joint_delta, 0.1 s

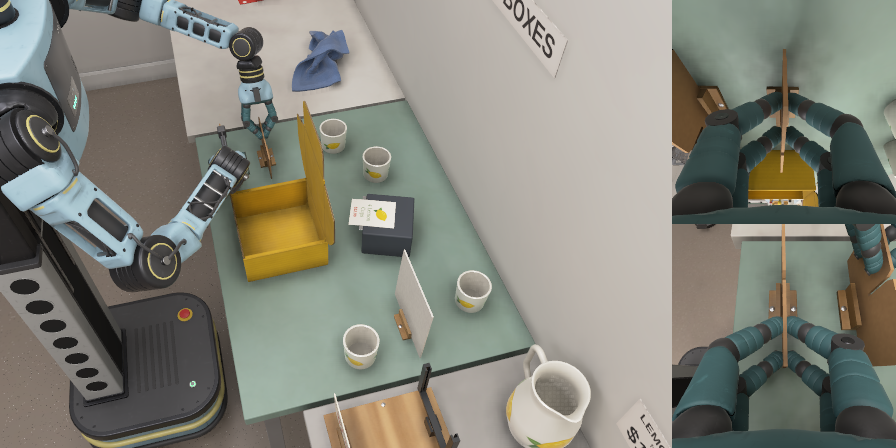R joints 24 19 -63 90 60 -49 45, 365 104 58, 0 71 -70, 100 1 1, 0, tips 19 -6 130, 19 7 130, -19 6 130, -19 -6 130. L joints 35 48 -56 87 77 -66 -153, 464 208 60, 1 -38 -93, 100 2 0, 0, tips 19 6 129, 19 -6 131, -19 -7 131, -19 6 131. Torso joints 832. Base. Camera 365 -962 1107, 15 61 -78, 97 -25 0

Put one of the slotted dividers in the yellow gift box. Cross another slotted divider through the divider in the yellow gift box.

R505506504521496487517500t500520488i500469478m500470479r500530479 L500500500500500500500500t500481488i500532478m500533477r500467476 B500500500
